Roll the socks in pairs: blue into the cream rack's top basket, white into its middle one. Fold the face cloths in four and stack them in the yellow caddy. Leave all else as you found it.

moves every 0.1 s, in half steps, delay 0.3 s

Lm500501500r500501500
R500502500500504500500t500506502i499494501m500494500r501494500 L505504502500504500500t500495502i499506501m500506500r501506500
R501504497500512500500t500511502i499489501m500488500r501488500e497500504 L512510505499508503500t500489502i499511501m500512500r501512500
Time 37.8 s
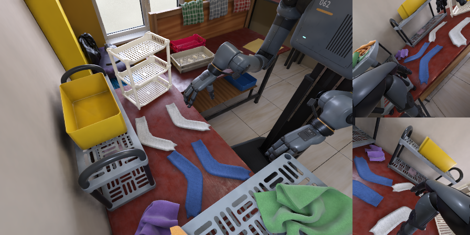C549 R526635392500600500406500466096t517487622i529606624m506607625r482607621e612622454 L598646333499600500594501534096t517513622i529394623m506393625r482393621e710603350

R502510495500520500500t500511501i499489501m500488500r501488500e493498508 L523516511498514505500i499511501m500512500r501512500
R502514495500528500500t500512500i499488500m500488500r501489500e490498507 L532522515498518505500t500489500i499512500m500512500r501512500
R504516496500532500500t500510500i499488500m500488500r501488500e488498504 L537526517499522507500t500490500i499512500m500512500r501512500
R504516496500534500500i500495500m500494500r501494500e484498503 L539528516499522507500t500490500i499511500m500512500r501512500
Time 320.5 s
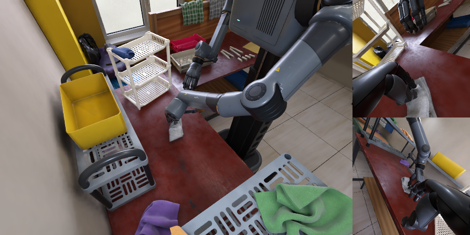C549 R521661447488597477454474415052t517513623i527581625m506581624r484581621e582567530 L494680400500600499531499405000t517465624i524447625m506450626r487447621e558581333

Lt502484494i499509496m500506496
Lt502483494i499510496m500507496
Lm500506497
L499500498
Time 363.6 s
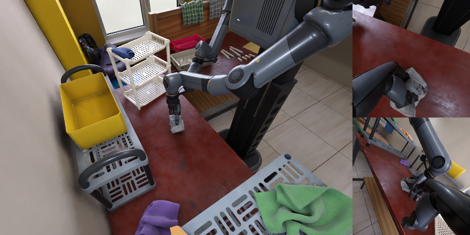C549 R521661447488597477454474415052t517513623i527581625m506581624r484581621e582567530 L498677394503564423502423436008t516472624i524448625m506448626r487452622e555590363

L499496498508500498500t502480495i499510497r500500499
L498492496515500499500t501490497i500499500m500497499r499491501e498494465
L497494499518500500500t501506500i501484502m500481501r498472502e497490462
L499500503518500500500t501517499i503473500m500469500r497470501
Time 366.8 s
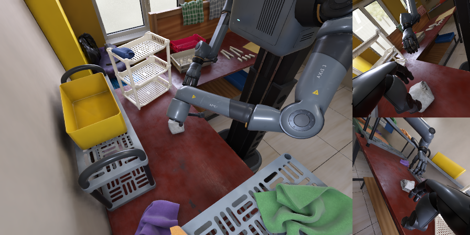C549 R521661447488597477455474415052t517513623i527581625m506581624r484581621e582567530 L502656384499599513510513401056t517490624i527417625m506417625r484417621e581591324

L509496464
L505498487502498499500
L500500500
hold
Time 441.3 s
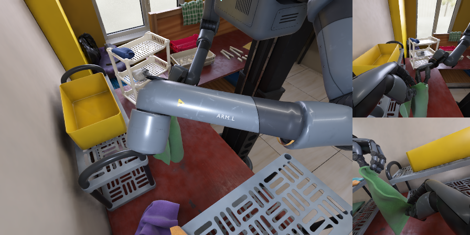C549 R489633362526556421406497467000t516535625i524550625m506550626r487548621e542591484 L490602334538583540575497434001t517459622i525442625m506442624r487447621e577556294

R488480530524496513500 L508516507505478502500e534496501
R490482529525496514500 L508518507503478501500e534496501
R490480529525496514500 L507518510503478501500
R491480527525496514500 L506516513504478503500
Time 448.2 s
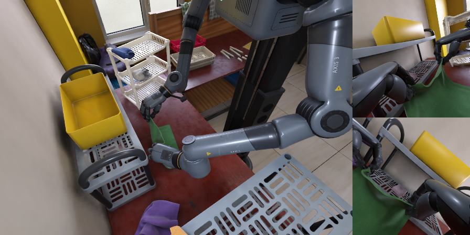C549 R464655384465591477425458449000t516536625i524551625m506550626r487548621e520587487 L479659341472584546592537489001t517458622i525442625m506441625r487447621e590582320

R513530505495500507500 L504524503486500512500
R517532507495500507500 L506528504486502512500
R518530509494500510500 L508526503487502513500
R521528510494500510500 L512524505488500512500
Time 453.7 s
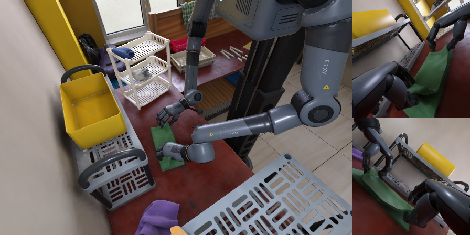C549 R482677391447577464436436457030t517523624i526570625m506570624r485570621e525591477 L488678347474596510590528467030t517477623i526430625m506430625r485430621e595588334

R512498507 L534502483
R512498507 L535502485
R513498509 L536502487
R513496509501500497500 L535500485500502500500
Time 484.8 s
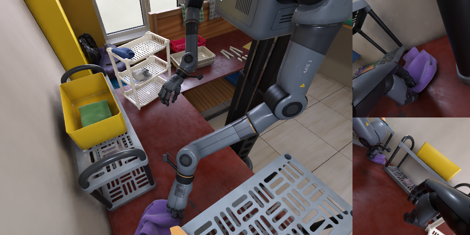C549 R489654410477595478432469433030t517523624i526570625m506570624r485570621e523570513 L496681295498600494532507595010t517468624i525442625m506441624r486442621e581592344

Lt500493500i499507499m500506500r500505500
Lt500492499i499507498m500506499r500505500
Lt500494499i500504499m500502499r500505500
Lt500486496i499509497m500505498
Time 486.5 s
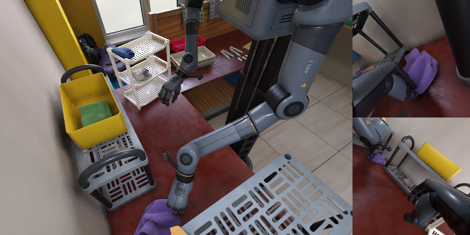C549 R489654410477595479432469433030t517523624i526570625m506570624r485570621e523570513 L496678296498600494532506595000t517465625i524448625m506448625r487453621e584592345

L503448521505508497500
L502452521505510497500
L503460519504510498500
L503470514504508498500
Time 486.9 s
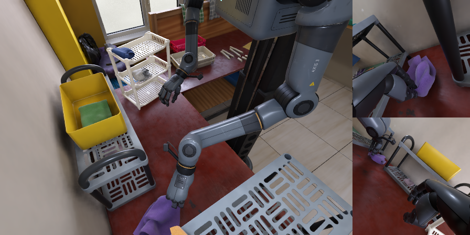C549 R489654410477595478432469433030t517523624i526570625m506570624r485570621e523570513 L497668299498600497536504593000t517465625i524448625m506448625r487453621e589592345

L502486508
hold
hold
hold
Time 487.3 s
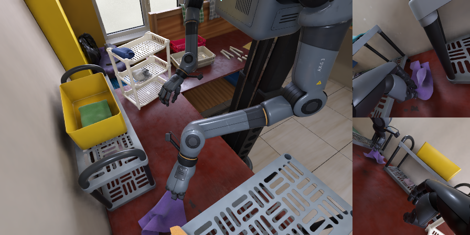C549 R489654410477595478432469433030t517523624i526570625m506570624r485570621e523570513 L497659304500600500543500590000t517465625i524448625m506448625r487453621e594591345

hold
L504488507500504500500
L507474514500508500500
L510460524500512500500
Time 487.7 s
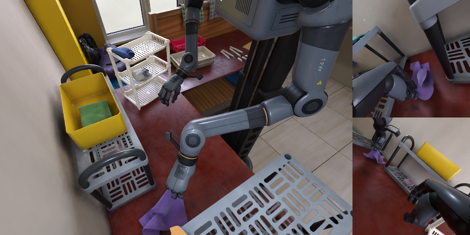C549 R489654410477595479432469433030t517523623i526570625m506570624r485570621e523570513 L497659304500600500543500590000t517465625i524448625m506448625r487453621e594591345

L513450531500518500500
L513444536501520502500
L511444537501522502500e539484489
L509446536504522503500e537484484
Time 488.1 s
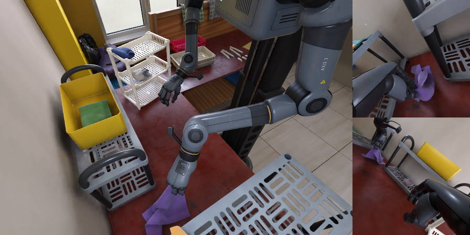C549 R489654410477595478432469433030t517523624i526570625m506570624r485570621e523570513 L499652308500600500549500587000t517465625i524448625m506448625r487453621e600590346

L506446535504524503500
L502446537504528503500
L498444537504528504500
L494446537506530504500
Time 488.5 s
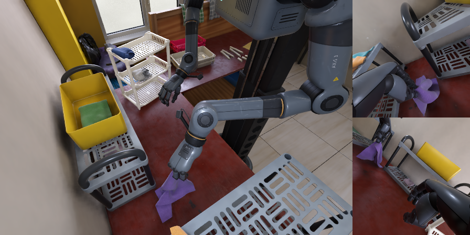C549 R489654410477595478432469433030t517523624i526570625m506570624r485570621e523570513 L501642315498600501561500579000t518465625i524448625m506448625r487453621e606587344

L489450537507532505500
L487454533510532506500
L487458529512530505500
L486462527512528507500
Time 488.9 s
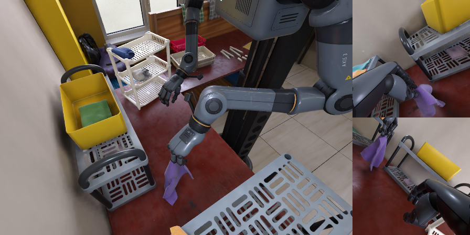C549 R489654410477595478432469433030t517523624i526570625m506570624r485570621e523570513 L500628324496600505578500562000t518465625i524448625m506449625r487453621e612583339

L489464528514528506500e502480459
L491468527514528506500e500478455
L490470525516528505500
L489474523518528505500
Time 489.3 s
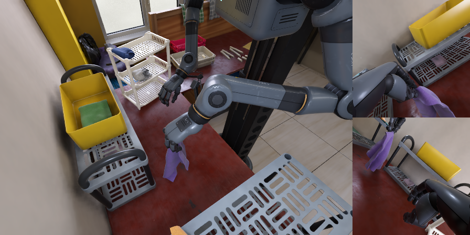C549 R489654410477595478432469433030t517523624i526570625m506570624r485570621e523570513 L498621330493599513589500546000t518465625i524448625m506449625r487453621e613581333

L489476523518528505500
L491482518515522504500
L495488512511516504500
L498494505505508502500
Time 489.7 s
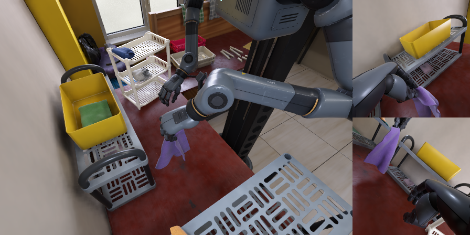C549 R489654410477595478432469433030t517523624i526570625m506570624r485570621e523571513 L496614336494596526597500526000t518464625i524448625m506449625r487453621e612576324

hold
hold
L500500500
hold
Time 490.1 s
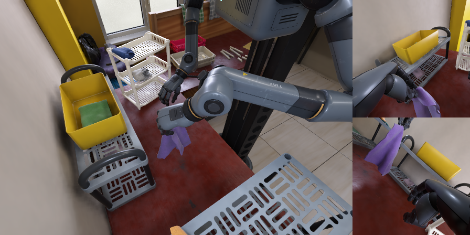C549 R489654410477595478432469433030t517523624i526570625m506570624r485570621e523571513 L494611339495594534599500513000t518464625i524448625m506449625r487453621e611574319

hold
hold
hold
hold
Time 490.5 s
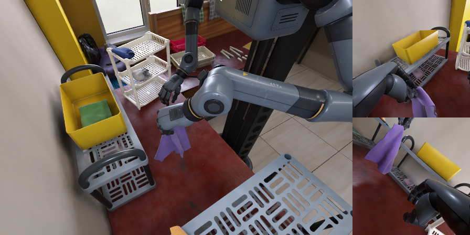C549 R489654410477595478432469433030t517523624i526570625m506570624r485570621e523570513 L494611339495594534599500514000t518464625i524448625m506449625r487453621e611574319

hold
hold
hold
hold
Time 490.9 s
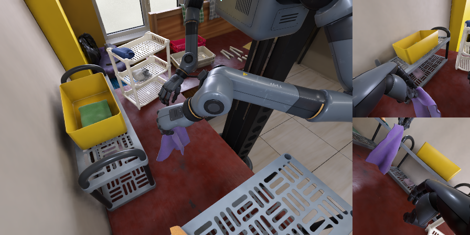C549 R489654410477595478432469433030t517523624i526570625m506570624r485570621e523571513 L494611339495594534599500514000t518464625i524448625m506449625r487453621e611574319

hold
hold
hold
hold
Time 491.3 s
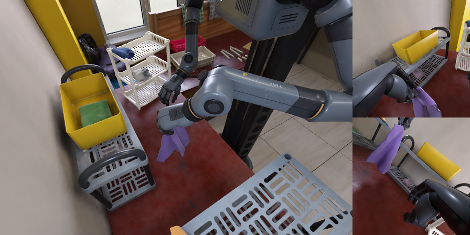C549 R489654410477595478432469433030t517523624i526570625m506570624r485570621e523571513 L494611339495594534599500514000t518464625i524448625m506449625r487453621e611574319

hold
hold
hold
hold
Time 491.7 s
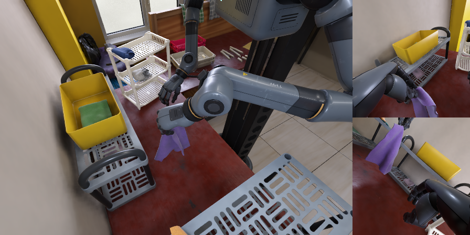C549 R489654410477595478432469433030t517523624i526570625m506570624r485570621e523571513 L494611339495594534599500514000t518464625i524448625m506449625r487453621e611574319

hold
hold
hold
hold
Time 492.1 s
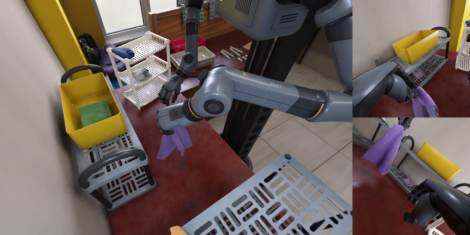C549 R489654410477595478432469433030t517523624i526570625m506570624r485570621e523571513 L494611339495594534599500514000t518464625i524448625m506449625r487453621e611574319

hold
hold
hold
hold
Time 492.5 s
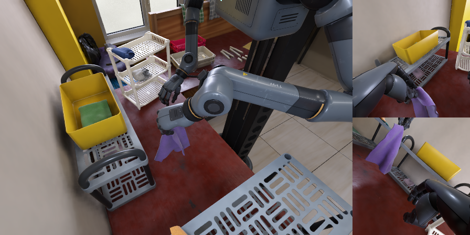C549 R489654410477595478432469433030t517523624i526570625m506570624r485570621e523571513 L494611339495594534599500514000t518464625i524448625m506449625r487453621e611574319

hold
hold
hold
hold
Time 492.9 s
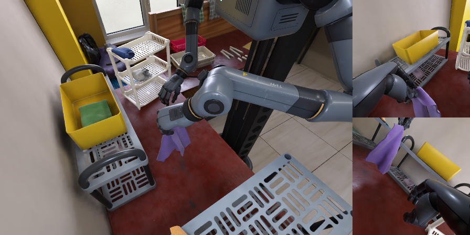C549 R489654410477595478432469433030t517523624i526570625m506570624r485570621e523571513 L494611339495594534599500514000t518464625i524448625m506449625r487453621e611574319

hold
hold
hold
hold
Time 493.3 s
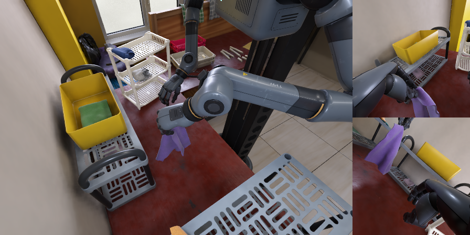C549 R489654410477595478432469433030t517523624i526570625m506570624r485570621e523571513 L494611339495594534599500514000t518464625i524448625m506449625r487453621e611574319

hold
hold
hold
hold
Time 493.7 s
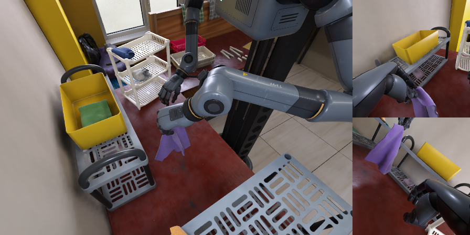C549 R489654410477595478432469433030t517523624i526570625m506570624r485570621e523571513 L494611339495594534599500514000t518464625i524448625m506449625r487453621e611574319

hold
hold
hold
hold
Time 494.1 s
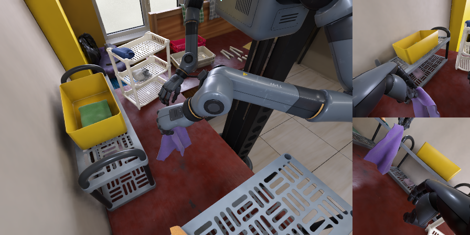C549 R489654410477595478432469433030t517523624i526570625m506570624r485570621e523571513 L494611339495594534599500514000t518464625i524448625m506449625r487453621e611574319

hold
hold
hold
hold
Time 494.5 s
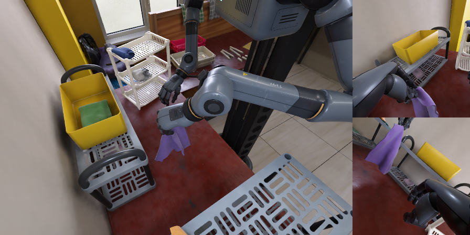C549 R489654410477595478432469433030t517523623i526570625m506570624r485570621e523571513 L494611339495594534599500514000t518464625i524448625m506449625r487453621e611574319

hold
hold
hold
hold
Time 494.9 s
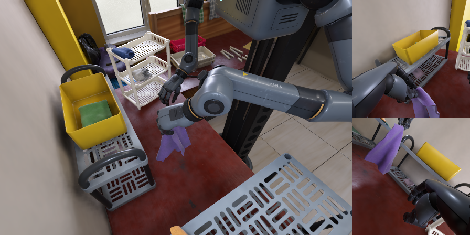C549 R489654410477595478432469433030t517523624i526570625m506570624r485570621e523571513 L494611339495594534599500514000t518464625i524448625m506449625r487453621e611574319

hold
hold
hold
hold
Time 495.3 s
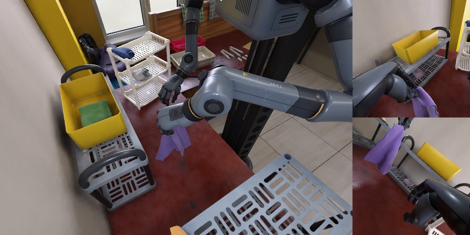C549 R489654410477595478432469433030t517523624i526570625m506570624r485570621e523571513 L494611339495594534599500514000t518464625i524448625m506449625r487453621e611574319

hold
hold
hold
hold
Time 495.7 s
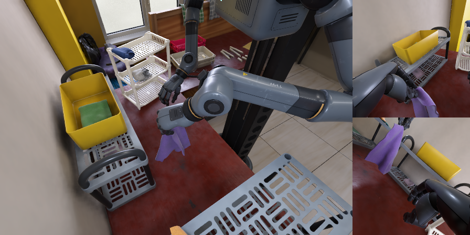C549 R489654410477595478432469433030t517523624i526570625m506570624r485570621e523571513 L494611339495594534599500514000t518464625i524448625m506449625r487453621e611574319

hold
hold
R499498498500500496500t500495500i500505500m500504500r500505500 L500496500500494500500
R497494495500502491500 L500492500500488500500
R496492491499504485500 L501490502500480500500
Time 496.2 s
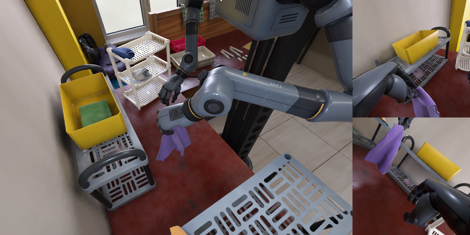C549 R489654410477595478432469433030t517523624i526570625m506570624r485570621e523571513 L494611339495594534599500514000t518464625i524448625m506449625r487453621e611574319

R495490489500506482500 L499488503500476500500
R494488487499506480500 L499486503500474500500
R494488487498506479500 L500486500500472500500
R493488486497508479500 L498488501500472500500
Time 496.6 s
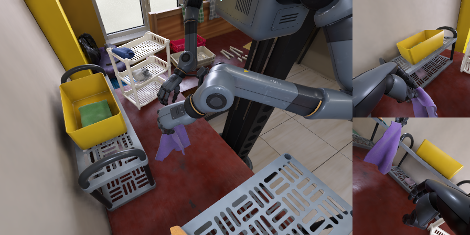C549 R489653409485597479429475435039t517519623i526575625m506574624r485575621e521570513 L494610340492594533597500525000t518464625i524448625m506449625r487453621e612576322

R493488486495508480500 L499488503500472500500
R495490485495508480500 L501486502500472500500
R495490485494508479500 L501486502501472502500
R494490483492510479500 L498488501501474502500
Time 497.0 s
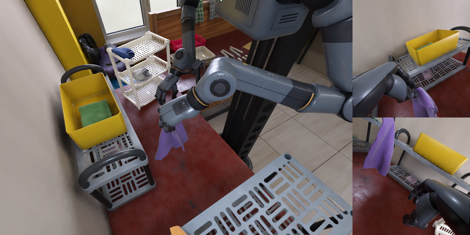C549 R488650405501597477422486440039t517519623i526575625m506574624r485575621e516569512 L494606340484594531589500546000t518464625i524448625m506449625r487453621e612581332

R491490482490510480500 L498490501500474500500
R493490481488512479500 L498490501500472500500
R493490481486512480500e494500496 L499490503500472500500
R495490480485512483500e498502496 L499492503500474500500
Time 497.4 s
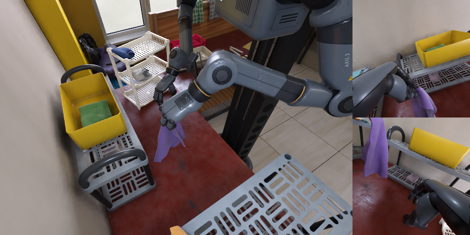C549 R487648402513595472417495445039t517519623i526575625m506574624r485575621e513568511 L493604340478593528579500561000t517464625i524448625m506449625r487453621e611584338

R495490480483512484500 L498492501500474500500
R495492480480512483500 L500492500500476500500
R495494480480512483500 L500492500500476500500
R497494479481512485500 L498494501500476500500
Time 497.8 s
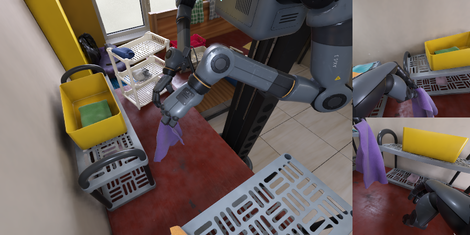C549 R486646397523589460412501452039t517519623i526575625m506574624r485575621e512569510 L493602340472593523565500576000t517464625i524448625m506448625r487453621e609587346

R498494479480512486500 L497494499500478500500
R497496479480512486500 L498494501500478500500
R496496478480512487500 L498494501500480500500
R497496477479512488500 L497494499500480500500e483506511
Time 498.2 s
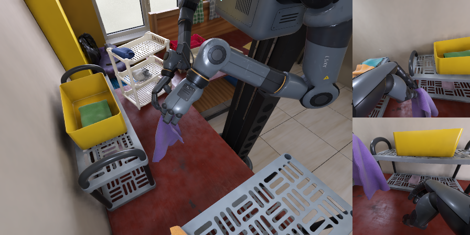C549 R486644392530577444408507461039t517519623i526575625m506574624r485575621e517573508 L493600340468593517548500588000t517464625i524448625m506448625r487453621e604589353

R499494476479514488500 L499494498500480500500e482506495
R499496476479514488500 L500494500500482500500e483506488
R497496477478512491500 L500496500500482500500e483504488
R499496476476512492500 L497496499500482500500e482504491
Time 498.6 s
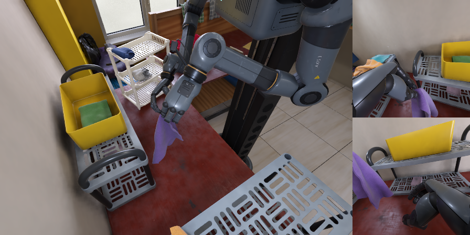C549 R485642386531564430406510468039t517519623i526575625m506574624r485575621e525579505 L492599339466593512534500594000t516464625i524448625m506448625r487453621e600591355

R499498476478512491500 L497496499500484500500e481504494
R499498476478512491500 L497496499500484500500e480504492
R499498476477514494500 L497498499500484500500e483504493
R501500475477514494500 L499498498500486500500
